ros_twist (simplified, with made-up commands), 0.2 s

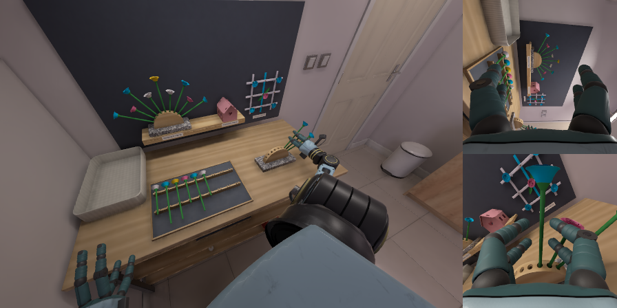R 306 -773 160, 89 -45 -2, -39 -74 -55, 29, tips 18 -23 132, 19 23 132, -19 22 131, -19 -22 131. L 397 70 198, 89 -46 6, -2 8 100, 112, tips 19 66 131, 19 -66 131, -19 -66 131, -19 66 131. Base. Head -47 43. Camera 107 -62 652, 50 -53 -69, -73 -68 0

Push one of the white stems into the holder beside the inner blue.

right_twist: {linear: {x: 0.011, y: 0.118, z: 0.006}, angular: {x: 0.14, y: 0.28, z: 0.31}}
right_gripper: {position: 0.032}
right_thumb: {thumb_x: 0.000, thumb_y: 0.000, thumb_z: 0.000}
right_index: {index_x: 0.000, index_y: 0.000, index_z: 0.000}
right_middle: {middle_x: 0.000, middle_y: 0.000, middle_z: 0.000}
right_ring: {ring_x: 0.000, ring_y: 0.000, ring_z: 0.000}
left_twist: {linear: {x: 0.000, y: 0.000, z: 0.000}, angular: {x: 0.00, y: 0.00, z: 0.00}}
left_gripper: {position: 0.112}
left_thumb: {thumb_x: 0.000, thumb_y: 0.000, thumb_z: 0.000}
left_index: {index_x: 0.000, index_y: 0.000, index_z: 0.000}
left_middle: {middle_x: 0.000, middle_y: 0.000, middle_z: 0.000}
left_ring: {ring_x: 0.000, ring_y: 0.000, ring_z: 0.000}
cmd_vel: {linear: {x: 0.000, y: 0.000}, angular: {z: 0.00}}
head: {pan: 0.00, tilt: 0.00}
